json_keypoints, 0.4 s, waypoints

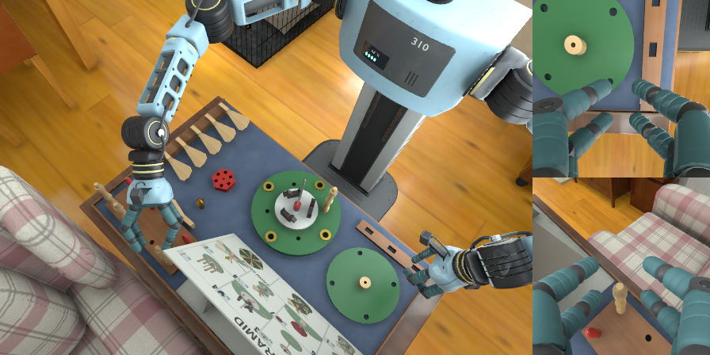R 727 -117 175, 58 58 -58, 71 -70 0, 39, tips 19 -28 131, 19 27 131, -19 27 131, -19 -28 131. L 378 324 114, 5 -24 -97, -100 0 -5, 17, tips 19 17 131, 19 -17 131, -19 -16 131, -19 16 131. Base. Camera 727 169 884, -34 -28 -90, -68 73 3
{"right": {"points": [657.6, -187.0, 244.6, 705.6, -96.6, 175.4, 747.6, -138.2, 175.4], "thumb": [18.5, -27.8, 131.1], "index": [18.6, 27.5, 131.3], "middle": [-18.6, 27.4, 131.0], "ring": [-18.6, -27.6, 131.2]}, "left": {"points": [372.3, 352.1, 230.0, 359.6, 323.7, 112.6, 397.0, 323.8, 114.5], "thumb": [18.6, 17.0, 130.8], "index": [18.6, -16.7, 130.5], "middle": [-18.6, -16.1, 130.7], "ring": [-18.6, 16.1, 130.8]}, "base": [0.0, 0.0, 0.000]}

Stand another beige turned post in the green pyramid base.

{"right": {"points": [657.0, -184.4, 244.7, 705.3, -94.2, 175.5, 747.0, -135.5, 175.6], "thumb": [18.5, -27.1, 131.0], "index": [18.6, 27.5, 131.2], "middle": [-18.6, 27.5, 130.9], "ring": [-18.6, -27.6, 131.1]}, "left": {"points": [372.2, 351.8, 230.1, 359.6, 323.5, 112.7, 396.7, 323.6, 114.6], "index": [18.6, -16.6, 130.6], "middle": [-18.6, -16.2, 130.5], "ring": [-18.6, 16.5, 130.6]}, "base": [0.0, -0.1, 0.000]}
